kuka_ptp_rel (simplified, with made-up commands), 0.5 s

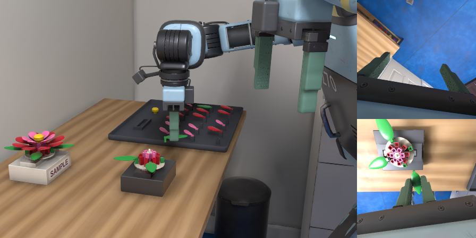R joints 99 26 -79 105 79 -98 -99, 452 -77 117, -2 0 -100, -6 -100 0, 20. L joints 131 77 -72 130 -64 113 -107, 321 346 331, 1 0 -100, -25 97 0, 110. Torso joints 432. Base. Camera 475 902 470, -3 -95 -31, -100 3 2

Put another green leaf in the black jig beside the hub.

R: PTP_REL {A1 0.01, A2 -2.80, A3 -0.72, A4 -3.26, A5 -0.29, A6 0.67, A7 -7.98}
R: GRIP(16.7)
L: PTP_REL {A1 -0.26, A2 0.10, A3 -0.17, A4 0.07, A5 -0.22, A6 -0.19, A7 -0.14}
SET_torso({t1 1.2})
